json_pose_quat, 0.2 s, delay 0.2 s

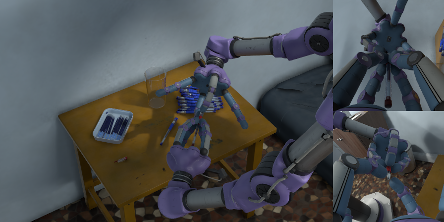R 544 -48 234, -27 93 -23, 41 -11 -91, 14, tips 0 -17 162, 145 0 159, 0 17 163, -145 0 158. L 532 -12 224, 25 -94 25, -56 -35 -75, 4, tips 0 11 178, 11 0 179, 0 -12 178, -13 0 178. Camera -64 1067 1420, 41 -61 -68, -85 -53 -3
{"right": {"position": [0.544, -0.048, 0.234], "rotation": [0.619, -0.744, -0.252, -0.027], "gripper": 0.014, "thumb": [0.000, -0.017, 0.162], "index": [0.145, 0.000, 0.159], "middle": [0.000, 0.017, 0.163], "ring": [-0.145, 0.000, 0.158]}, "left": {"position": [0.532, -0.012, 0.224], "rotation": [0.165, 0.279, -0.547, 0.772], "gripper": 0.004, "thumb": [0.000, 0.011, 0.178], "index": [0.011, 0.000, 0.179], "middle": [0.000, -0.012, 0.178], "ring": [-0.013, 0.000, 0.178]}}

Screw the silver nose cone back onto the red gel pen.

{"right": {"rotation": [0.557, -0.591, -0.521, -0.263], "index": [0.146, 0.000, 0.158], "middle": [0.000, 0.017, 0.162]}, "left": {"position": [0.531, -0.012, 0.224], "gripper": 0.000, "thumb": [-0.004, -0.010, 0.164], "index": [-0.020, 0.000, 0.156], "middle": [0.000, 0.015, 0.159], "ring": [0.017, 0.001, 0.157]}}
